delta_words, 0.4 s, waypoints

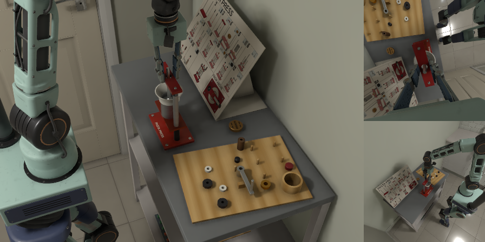R -50 852 1049, 0 100 -1, -93 0 -36, 31. Base. Camera 1089, -1 71 71, 100 1 0

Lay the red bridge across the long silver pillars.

R down 10 close 11 B500500500
